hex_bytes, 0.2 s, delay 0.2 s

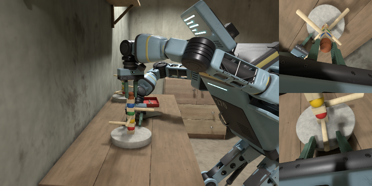R -28 397 1005, -12 54 -83, -99 0 14, 53. L -38 228 926, 1 100 0, -92 0 -39, 29. Base. Camera 1225, 0 23 97, 100 0 0

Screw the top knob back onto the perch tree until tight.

8008008008008008008418087F88037FC80392ED41800800800
